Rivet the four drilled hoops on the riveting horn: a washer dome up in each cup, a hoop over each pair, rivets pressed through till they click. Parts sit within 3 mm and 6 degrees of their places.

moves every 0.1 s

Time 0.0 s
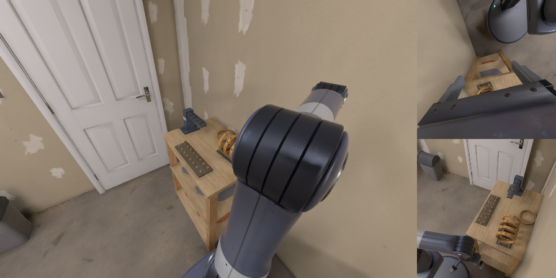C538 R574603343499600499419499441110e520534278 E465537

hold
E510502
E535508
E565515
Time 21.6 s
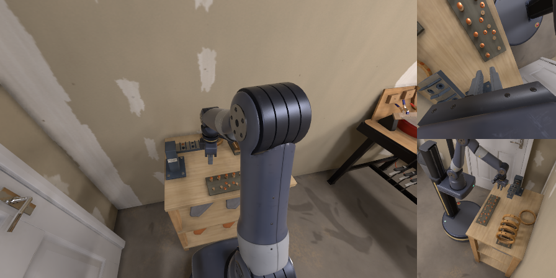C543 R501646356500600493502493400018e521539295 E490543

R533529473504506500500
R532531475504507500500
R529533476504506499500
R524534480503504499500
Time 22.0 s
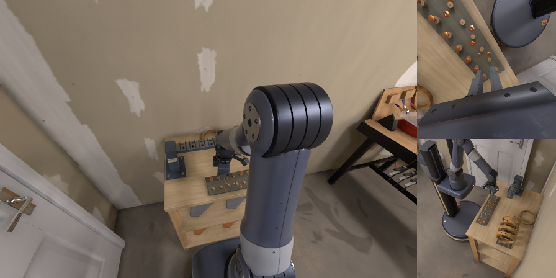C543 R514660346500600499493499400018e525537292 E490543

R518533485502502499500
R511526492501501500500
R504517497
R501509499
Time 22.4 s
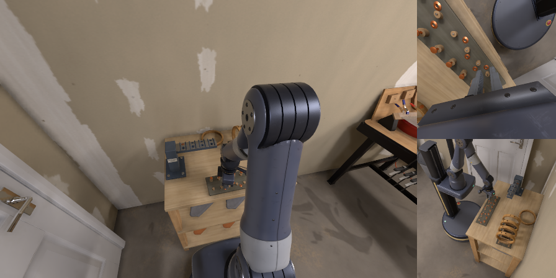C543 R518670343499600500491500400018e526539298 E490543

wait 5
R500500500
hold
hold
R500499500
hold
hold
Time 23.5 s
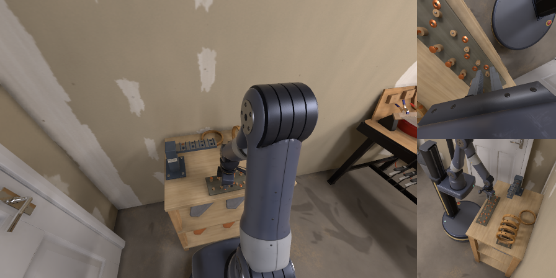C543 R518671343500600500491500400018e526540299 E490543

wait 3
R500504500
R500509500
R500514500
R500516501
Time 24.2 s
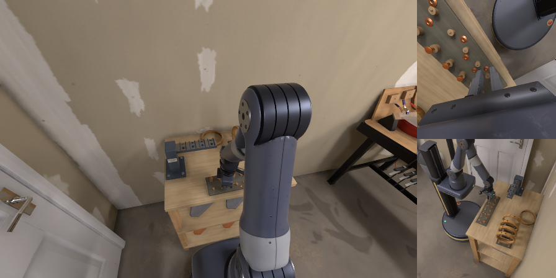C543 R518675343500600500491500400018e525541303 E490543

R500513500
R500508500
hold
hold
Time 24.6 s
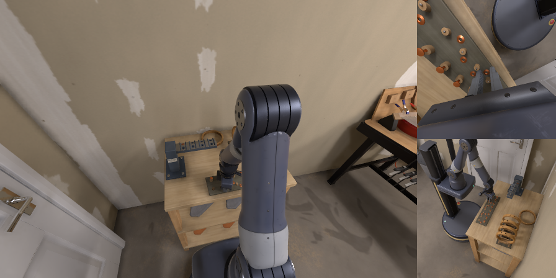C543 R518679344500600500491500400018e524544306 E490543

R500500500500500500482
hold
hold
hold
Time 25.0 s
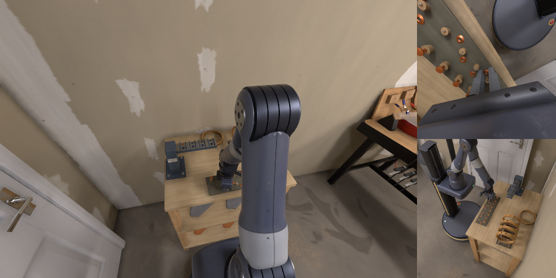C543 R517679344500600500491500400013e524544306 E490543

hold
hold
R501494499
R500486500
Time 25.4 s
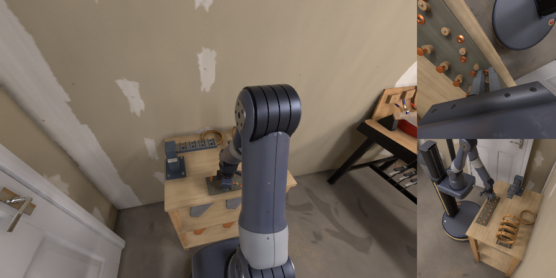C543 R518678343500600500491500400013e525543305 E490543

R494477503
R487469507
R478464512
R471462516501498500500
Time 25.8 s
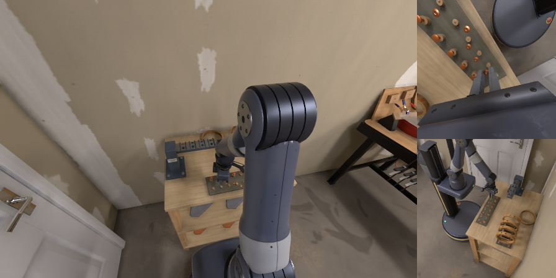C543 R512665347500600500491500400013e524539296 E490543

R466463519504494500500
R464464520507491500500
R464466521508489500500
R462466523508488500500
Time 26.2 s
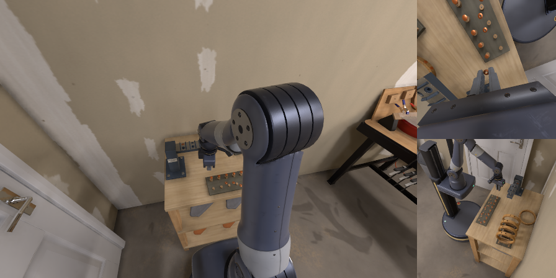C543 R496649356500600509504509400013e521536289 E490543

R462469523508488501500
R461470523508489501500
R461473524506491501500
R461477524504494501500
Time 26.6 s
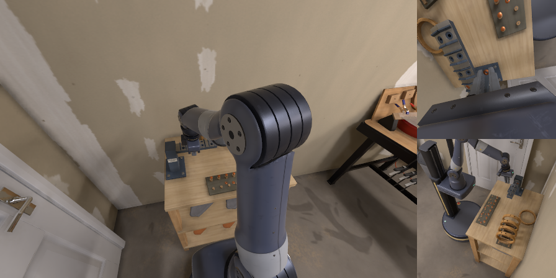C543 R478636366497598519520520404013e516537289 E490543

R468486521
R476496517
R487505512
R496510506
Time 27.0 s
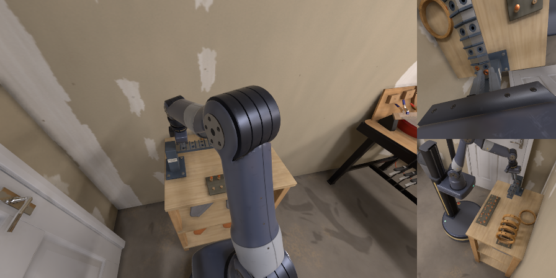C543 R467634373496598521522521405013e511541295 E490543

R500507501
hold
hold
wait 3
R502499499
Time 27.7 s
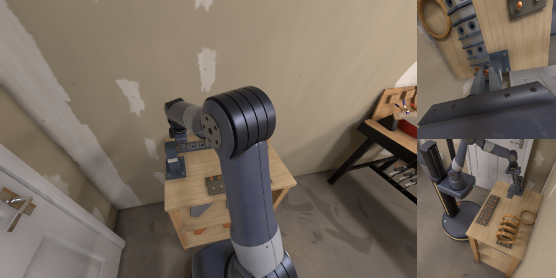C543 R466636374496598521522521405013e510541296 E490543

hold
hold
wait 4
R501505501
R500511503
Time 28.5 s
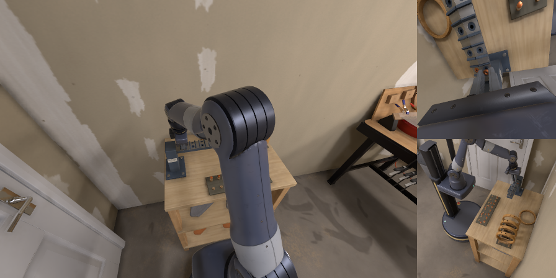C543 R466637374496598521522521405013e510541297 E490543

R500513503
R500510502
R501505501
R501501500
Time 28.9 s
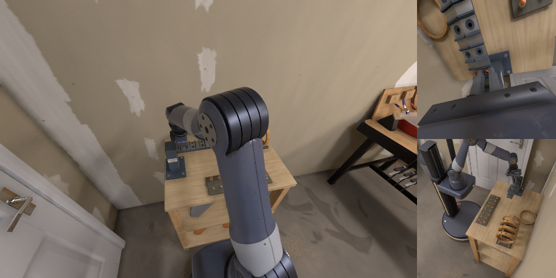C543 R466641375496598521522521405013e509543299 E490543

hold
hold
R501500500500499500511
hold
hold
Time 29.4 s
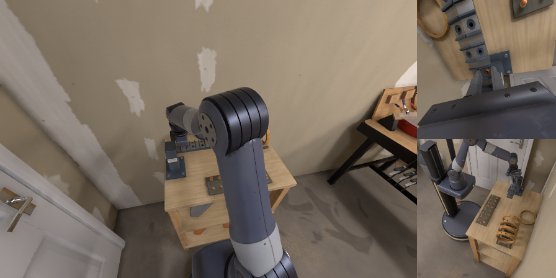C543 R466641375495598521523521405023e509543299 E490543

hold
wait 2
R502494497500501500495
R505488494
R516482489499504500500
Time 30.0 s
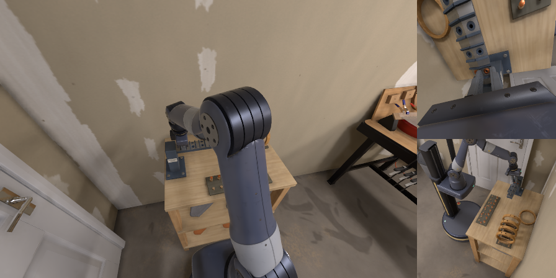C543 R467638374496598521522522405018e510542297 E490543

R527481485498508500500
R533485483498512500500
R535491482497516500500
R536496482496517500500
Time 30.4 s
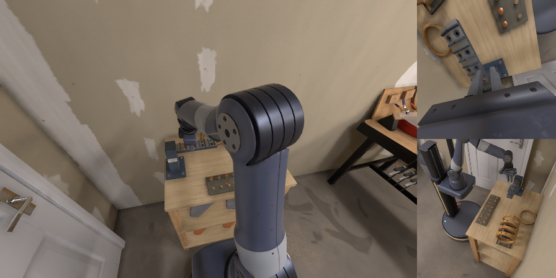C543 R480632368499598518505518402018e517537289 E490543

R537500483496517500500
R536504484496518500500
R536507484496518501500
R535511484496517501500
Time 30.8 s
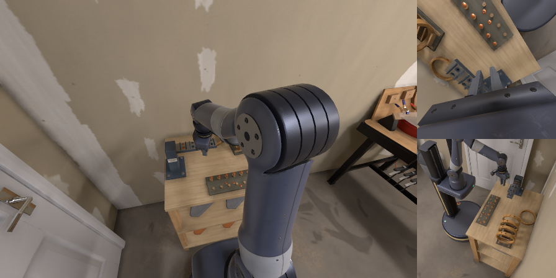C543 R496634361502599512478512403018e523535284 E490543

R534515485497517501500
R531519486497517501500
R529523487497517501500
R525527489497517502500
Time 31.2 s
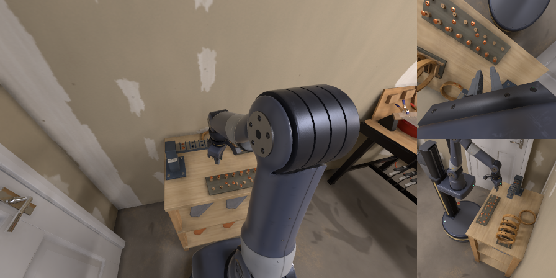C543 R508641356503600507456508410018e526534284 E490543

R522531490497517502500
R519535492497517502500
R515537494497516502500
R510539496498512501500
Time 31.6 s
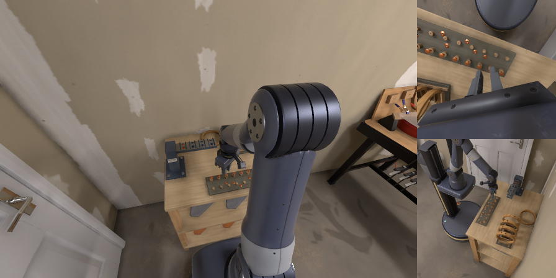C543 R518657352501600501432501427018e527537293 E490543

R506538497499508501500
R503529499
R501518499500501500500
R500508499
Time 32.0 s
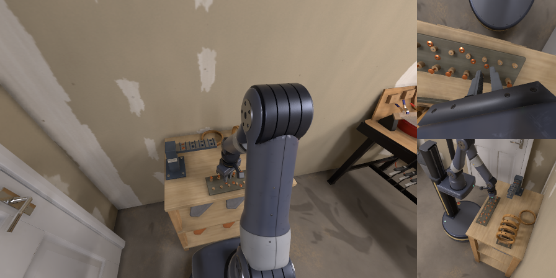C543 R520670351500600500427500432018e526542303 E490543

hold
hold
hold
hold
hold
R500500500
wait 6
R501504500
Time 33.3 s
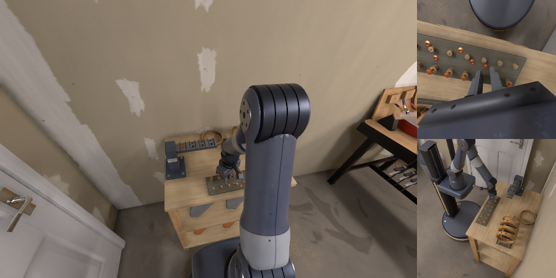C543 R519671351500600500427500432018e526542303 E490543

R501508500
R500513500
R500515500
R500513500
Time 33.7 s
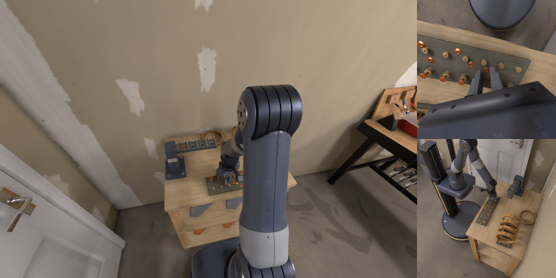C543 R519676351500600500427500432018e526544308 E490543

R501508500
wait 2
R500500499
hold
R500500499500500500482
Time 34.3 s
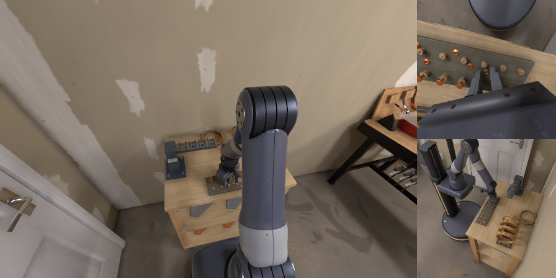C543 R519679351500600500427500432018e525546310 E490543

hold
hold
hold
R501500500
